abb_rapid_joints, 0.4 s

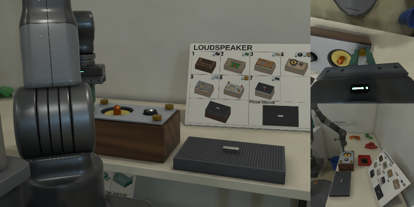R joints -33 26 105 0 49 -162, 413 156 123, 0 0 -100, -26 97 0, 22. Torso joints 411. Base. Camera -392 -328 381, 91 32 -26, 32 -95 -1
MoveAbsJ [-33.5,25.7,105.3,0.0,49.2,-161.6], vmax, fine, tool0;
g_MoveTo 22.2;
Set_torso [411.3];
Set_base [0.0,0.0,0.0];

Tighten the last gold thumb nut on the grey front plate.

MoveAbsJ [-33.3,25.6,105.2,0.2,49.3,-115.0], vmax, fine, tool0;
g_MoveTo 0.4;
Set_base [0.1,0.1,0.0];
